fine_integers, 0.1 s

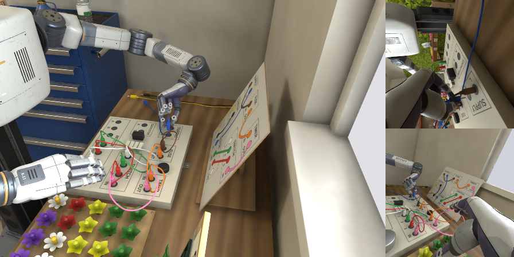R 463 -207 187, 4 56 -83, 67 60 44, 96, tips 15 -12 123, 21 106 124, 4 106 125, -13 107 122, -28 104 102. L 506 201 78, 26 -71 -65, 94 34 0, 1, tips 15 -35 124, 16 -57 125, 7 -45 62, -10 -44 56, -22 -42 51. Base. Camera 850 -546 661, -26 76 -60, 94 34 2
46320,-20720,18733,-10371,-26500,-8422,9600,1494,-1206,12305,2111,10569,12422,397,10636,12531,-1253,10673,12161,-2810,10440,10220,50587,20132,7788,13537,19377,-6279,80,1511,-3527,12365,1597,-5695,12505,653,-4517,6234,-1035,-4355,5569,-2204,-4210,5053,0,0,0

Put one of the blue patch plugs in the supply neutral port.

46333,-20719,18738,-10370,-26495,-8421,9600,1492,-1200,12307,2112,10562,12425,393,10631,12533,-1256,10666,12164,-2811,10436,10223,50573,20131,7484,13523,19470,-6383,0,1660,-4795,11959,1806,-4347,12008,648,-4518,6274,-1049,-4384,5557,-2160,-4200,5080,2,-5,1
